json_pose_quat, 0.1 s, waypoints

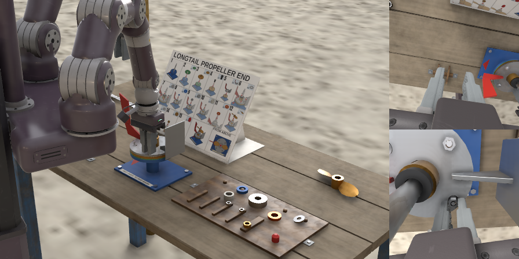R 341 101 107, 0 -1 -100, 38 -92 1, 13. L 401 414 307, 0 0 -100, 26 -96 0, 30. Base. Camera -368 -1420 945, 45 79 -42, 87 -50 0
{"right": {"position": [0.341, 0.101, 0.107], "rotation": [0.003, 0.981, 0.196, 0.002], "gripper": 0.013}, "left": {"position": [0.401, 0.414, 0.307], "rotation": [0.000, -0.991, -0.132, -0.001], "gripper": 0.030}, "base": [0.000, 0.000, 0.000]}

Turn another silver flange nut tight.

{"right": {"position": [0.340, 0.103, 0.108], "rotation": [0.001, 0.999, 0.054, -0.001], "gripper": 0.023}, "left": {"rotation": [0.002, -0.991, -0.132, -0.004]}, "base": [0.000, -0.001, 0.001]}
